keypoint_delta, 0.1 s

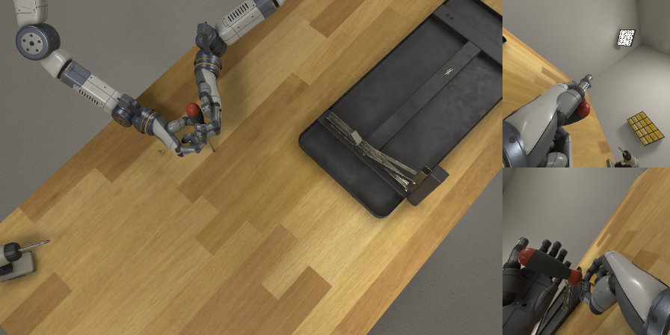R -138 1094 472, 98 -6 18, 18 6 -98, 0, tips 17 38 105, 19 51 108, 7 45 63, -10 43 56, -22 42 51. L -184 993 454, -68 -1 -73, -73 0 68, 0, tips 64 -96 80, 23 -81 105, 5 -84 111, -13 -78 106, -32 -69 91. Camera 1205, -3 94 33, 100 3 0

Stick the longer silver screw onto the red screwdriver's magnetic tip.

R500500500500499505502500496t505521487i505480482m500500500r500501500l500500500 L495500500500500500500500500t500500500i500501500m500500500r500501500l500501500
